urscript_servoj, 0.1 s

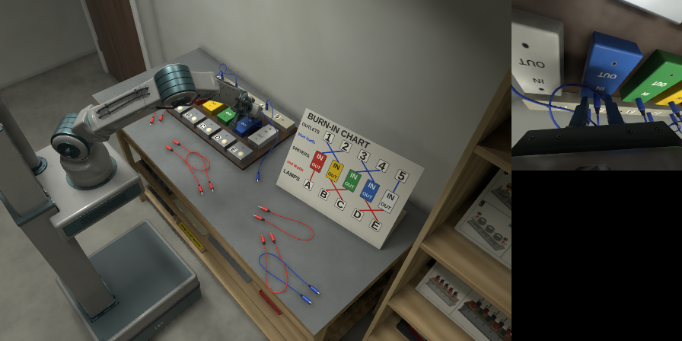R joints 46 57 42 99 -47 10 -5, 691 -105 67, 54 22 -81, -38 93 0, 28. Torso joints 540. Base. Camera -138 -1042 1164, 44 49 -75, 74 -67 -1
servoj([0.7991, 0.9871, 0.7261, 1.7196, -0.8218, 0.1730, -0.0855])
rq_move(190)
set_torso([0.540])
set_base([0.000, 0.000, 0.0000])

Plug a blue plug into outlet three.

servoj([0.8400, 0.9590, 0.7656, 1.7457, -0.8086, 0.2089, -0.0993])
set_base([0.000, 0.000, -0.0001])
